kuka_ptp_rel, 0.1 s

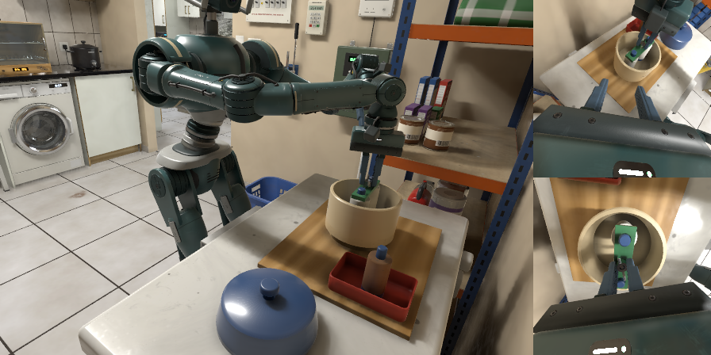R joints 86 8 -76 48 -102 98 109, 603 -79 1017, 0 0 -100, -94 -33 0, 18. L joints 58 38 -38 105 -106 78 -5, 535 109 1102, 41 -59 -70, -82 -57 0, 48. Torso joints 430. Base. Camera 788 -804 1325, -50 76 -41, 82 57 6

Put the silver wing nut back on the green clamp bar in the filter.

R: GRIP(28.7)
